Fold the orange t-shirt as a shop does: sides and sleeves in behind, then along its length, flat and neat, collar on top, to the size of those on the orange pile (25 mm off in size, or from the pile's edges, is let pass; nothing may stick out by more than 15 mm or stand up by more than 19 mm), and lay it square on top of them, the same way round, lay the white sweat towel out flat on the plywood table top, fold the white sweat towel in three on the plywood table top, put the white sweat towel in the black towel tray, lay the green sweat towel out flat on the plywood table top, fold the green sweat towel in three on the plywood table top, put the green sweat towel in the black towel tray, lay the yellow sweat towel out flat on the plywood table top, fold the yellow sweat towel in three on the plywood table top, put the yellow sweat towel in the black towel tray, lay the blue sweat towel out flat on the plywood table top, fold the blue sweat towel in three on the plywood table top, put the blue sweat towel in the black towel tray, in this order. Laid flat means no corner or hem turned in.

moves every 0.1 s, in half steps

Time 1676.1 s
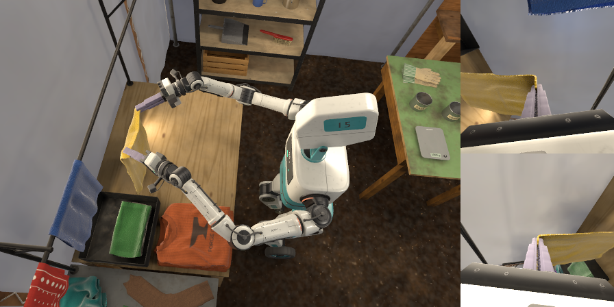C563 R417770431412524458526596499004e534799478 L413770383416524548474404501003e525776303

R523524499500500496500 L525524498500500496500
R525526498500500494500 L527526498499500496500
R530528499500500494500 L527526498498498494500
R530530499500500496500 L530528499500498494500
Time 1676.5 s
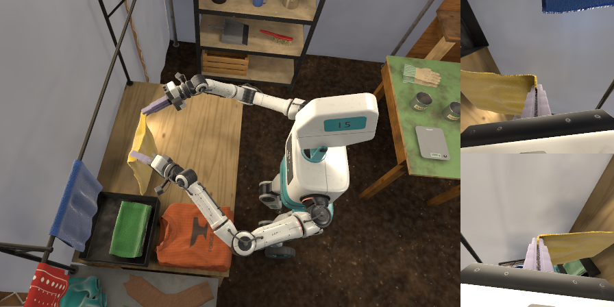C563 R423777430413528458531595499004e537803481 L420777383416527548470405502003e526778298

R530530499500500496500 L530530499500500496500
R532530498500500496500 L532532498500500496500
R532532500500500496500 L532532498
R534534499500500494500 L534532499499500496500e509506479
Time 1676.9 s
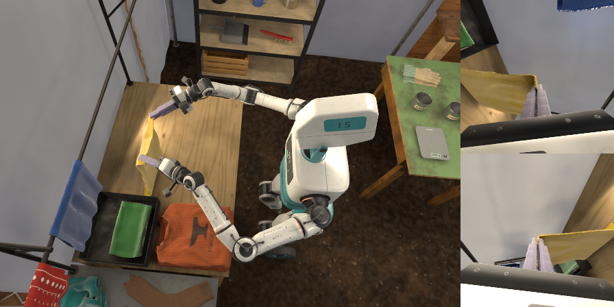C563 R430783430414530459534594499004e541809485 L426783382417530547467406501003e528781294

R534534499500500494500 L534534499498500494500
R534536499500498496500 L535536497500500494500
R536536498500498496500 L536538498500500494500
R538538498500500494500 L536538498500498494500
